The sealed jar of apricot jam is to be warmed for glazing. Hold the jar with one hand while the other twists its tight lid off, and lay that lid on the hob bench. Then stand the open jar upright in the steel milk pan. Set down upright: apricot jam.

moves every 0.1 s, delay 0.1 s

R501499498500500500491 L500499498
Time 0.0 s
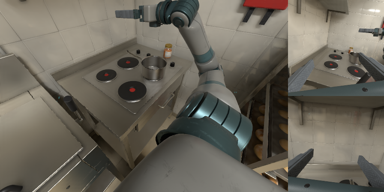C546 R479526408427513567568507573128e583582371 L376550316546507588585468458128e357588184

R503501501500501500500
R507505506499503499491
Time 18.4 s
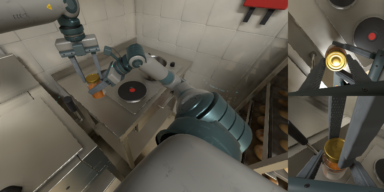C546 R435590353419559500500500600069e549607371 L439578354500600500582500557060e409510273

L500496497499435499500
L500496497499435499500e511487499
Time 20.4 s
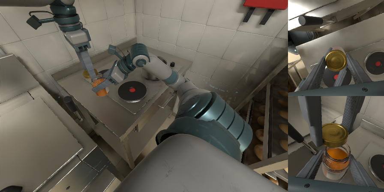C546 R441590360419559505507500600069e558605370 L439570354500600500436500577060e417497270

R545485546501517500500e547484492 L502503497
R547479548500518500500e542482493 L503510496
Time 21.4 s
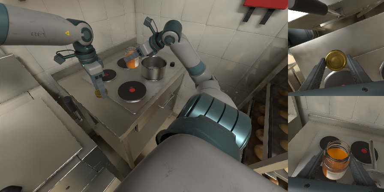C546 R481574403433558546557500582069e582597363 L446601348500600500436500577060e414505274

R554501552500521499500e507512489 L512551489
R553502552500521500500 L510544490
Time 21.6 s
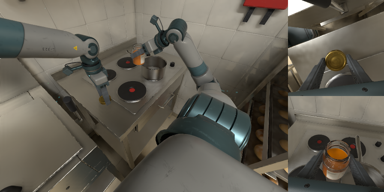C546 R490575413439559554566500575069e583599361 L448610346500600500436500577060e414509275

R550502548500519500500 L507534492
R544502543501517500500 L505525495
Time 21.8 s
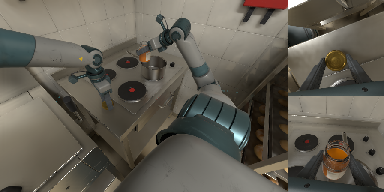C546 R498575422446559560575500567069e584601360 L450617345500600500436500577060e414511277

R535501532501513500500 L502515497
R524500522500510500500 L501509498
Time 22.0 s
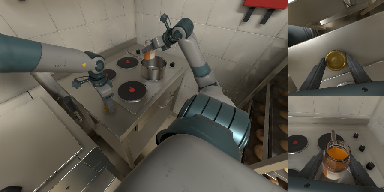C546 R505576428451559565580500560069e585601359 L450621345500600500436500577060e414513278

R513498511
R506497504
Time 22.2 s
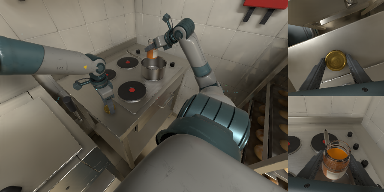C546 R508576431454559566582500557069e586601358 L450622345500600500436500577060e414514278

hold
hold
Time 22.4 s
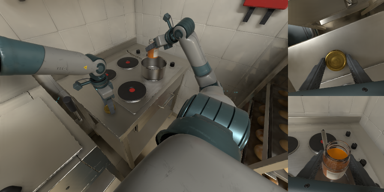C546 R508576432455559567583500556069e586601359 L450622345500600500436500577060e414514278

R500498498501500500500
hold
hold
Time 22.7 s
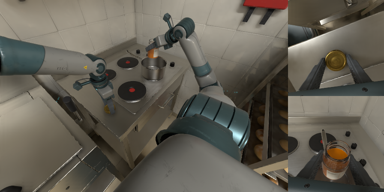C546 R508576432455559567583500556069e586601358 L450622345500600500436500577060e414514278

L500499498500500500517
hold
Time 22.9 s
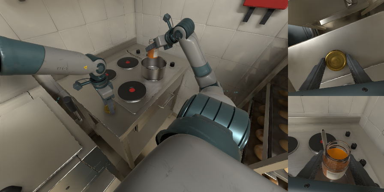C546 R508576432455559567583500556069e586601358 L450622345500600500436500577061e414514278

hold
R501497498
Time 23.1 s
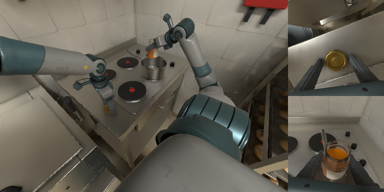C546 R508576432455559567583500556069e586601358 L450622345500600500436500577077e414514278

hold
L500498499
R500501498 L500493498
R500506498 L501486497502501500500
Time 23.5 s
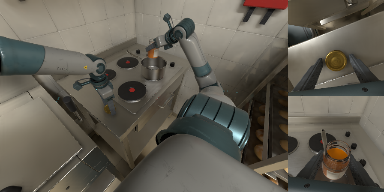C546 R508576432455559567583500556069e586601358 L450622345500600500436500577077e414514278

R500514498e507506491 L503476493504504501500
R501522498e509509486 L506467488508508502500
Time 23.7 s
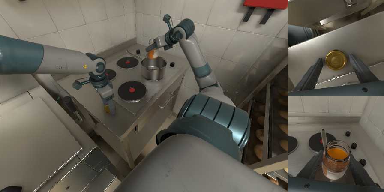C546 R508578432455559567583500556069e586603357 L450619344500600501436499577077e414510276

R502530498e509516481 L507461483511511504500
R501536498e512516478 L509458478514514505500
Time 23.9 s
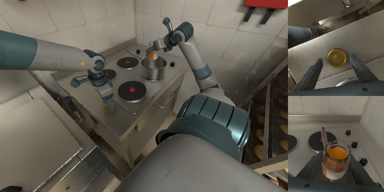C547 R508583432455559567583500556069e588605354 L451614342499600506440495580077e414503272

R500539498e515513477 L511456476515515505500
R500538498e520505477 L512456475515516505500
